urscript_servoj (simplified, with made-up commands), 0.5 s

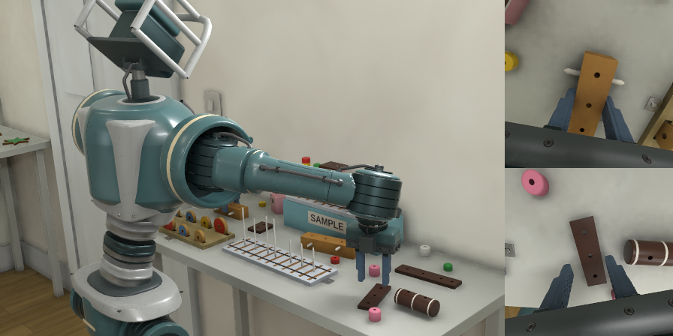R joints 77 63 -98 110 -102 74 -155, 407 -294 52, 0 0 -100, 40 -92 0, 46. L joints 54 56 -64 82 72 -83 -60, 488 383 28, 0 0 -100, -99 -14 0, 37. Torso joints 429. Base. Camera -650 -1330 762, 56 78 -29, 80 -60 -6
right: servoj([1.3476, 1.1031, -1.7072, 1.9156, -1.7832, 1.2936, -2.7026])
right: rq_move(149)
left: servoj([0.9392, 0.9827, -1.1116, 1.4241, 1.2538, -1.4418, -1.0527])
left: rq_move(170)
set_torso([0.429])
set_base([0.000, 0.000, 0.0000])

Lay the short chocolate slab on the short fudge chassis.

left: servoj([0.9670, 0.9917, -1.1126, 1.4867, 1.2634, -1.4839, -1.0016])
left: rq_move(174)
